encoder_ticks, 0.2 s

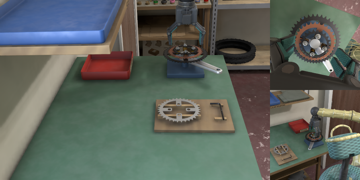R joints 140 62 50 105 -68 -90 -41, 675 -420 125, 0 0 -100, -97 25 0, 109. Torso joints 452. Camera 1052 818 667, -11 -86 -51, -99 16 -6
3638,2752,2617,3241,1270,1020,1587,109,452

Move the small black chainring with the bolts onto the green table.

3628,2756,2606,3253,1259,1042,1590,109,452
